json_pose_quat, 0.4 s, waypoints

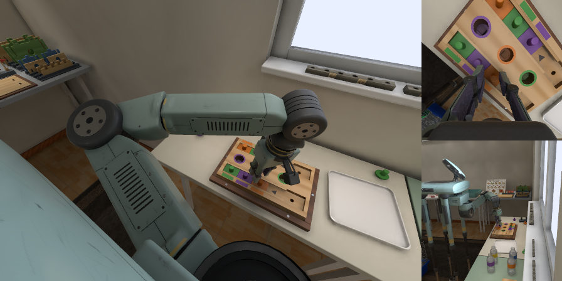R 533 64 85, 10 11 -99, 74 -68 0, 28. Base. Camera 223 43 514, 58 37 -73, 54 -84 0
{"arm": {"position": [0.533, 0.064, 0.085], "rotation": [0.032, -0.913, -0.402, -0.070], "gripper": 0.028}, "base": [0.000, 0.000, 0.000]}

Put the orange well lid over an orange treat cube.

{"arm": {"position": [0.583, 0.209, 0.092], "rotation": [0.020, -0.859, -0.510, -0.033]}}
